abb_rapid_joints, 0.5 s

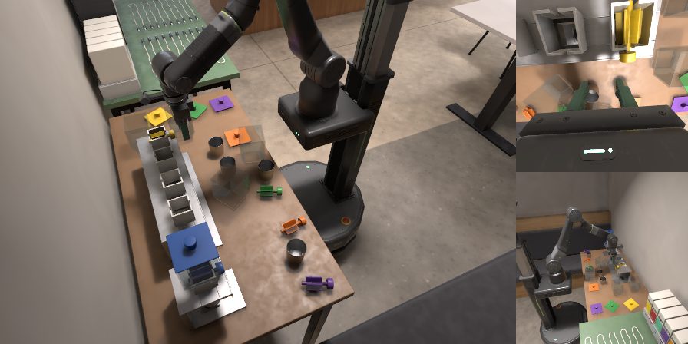R joints -11 39 82 1 58 10, 580 34 208, 1 1 -100, 1 -100 -1, 46. Torso joints 475. Base. Camera 652 853 912, -24 -61 -76, -92 39 -1
MoveAbsJ [-10.7,38.9,82.2,0.7,58.2,9.6], vmax, fine, tool0;
g_MoveTo 46.4;
Set_torso [474.8];
Set_base [0.0,0.0,0.0];

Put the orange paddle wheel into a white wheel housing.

MoveAbsJ [-24.8,34.2,92.7,0.6,52.7,22.6], vmax, fine, tool0;
g_MoveTo 54.4;
Set_base [-0.1,0.2,0.0];
